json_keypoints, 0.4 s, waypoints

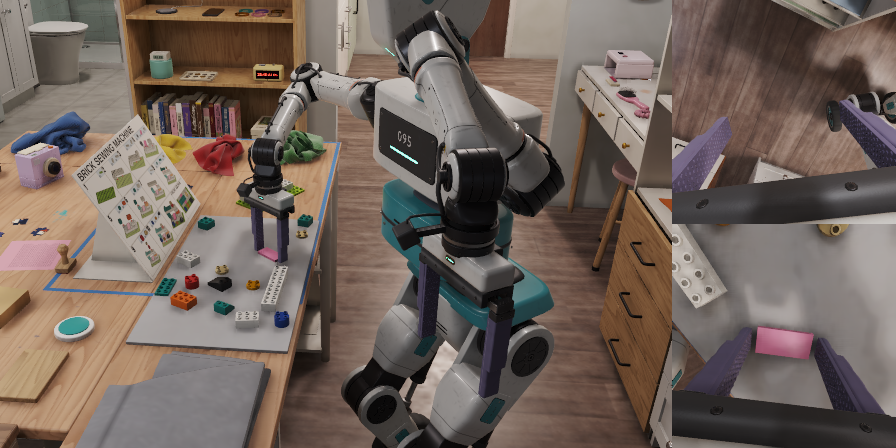R 297 -346 22, 0 0 -100, 34 -94 0, 75. L 354 471 287, 0 0 -100, 0 -100 0, 128. Base. Camera 838 1064 861, -41 -79 -45, -89 45 1
{"right": {"points": [296.4, -345.2, 142.2, 280.5, -301.0, 22.0, 312.7, -390.4, 22.5]}, "left": {"points": [354.4, 470.8, 406.7, 354.4, 396.9, 286.6, 354.6, 544.9, 286.7]}, "base": [0.0, 0.0, 0.000]}

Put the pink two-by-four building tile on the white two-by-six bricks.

{"right": {"points": [295.7, -347.2, 145.2, 283.6, -313.5, 25.1, 308.2, -381.9, 25.4]}}
